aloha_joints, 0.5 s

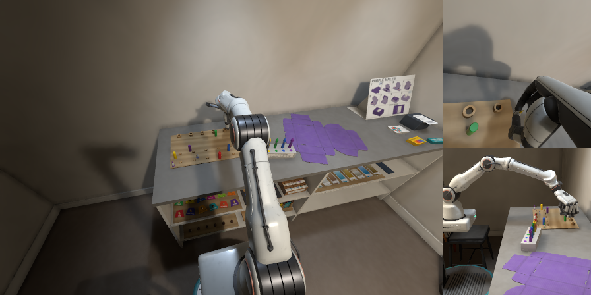R joints 5 50 61 -43 49 40, 869 -131 868, 0 0 -100, 77 -64 0, 0, tips 24 49 154, 26 79 157, 9 63 90, -14 59 80, -31 59 73. Torso joints 448. Base. Camera 23 136 1519, 70 -17 -69, -24 -97 0
[0.091, 0.870, 1.057, -0.757, 0.851, 0.696, 0.00, 0.024, 0.049, 0.154, 0.026, 0.079, 0.157, 0.009, 0.063, 0.090, -0.014, 0.059, 0.080, -0.031, 0.059, 0.073, 0.448, 0.000, 0.000, 0.000]

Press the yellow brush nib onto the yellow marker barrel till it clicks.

[0.162, 0.694, 1.297, -0.676, 0.704, 0.616, 0.00, 0.025, 0.055, 0.153, 0.027, 0.073, 0.154, 0.009, 0.064, 0.090, -0.015, 0.061, 0.080, -0.030, 0.059, 0.073, 0.448, 0.000, 0.000, 0.000]
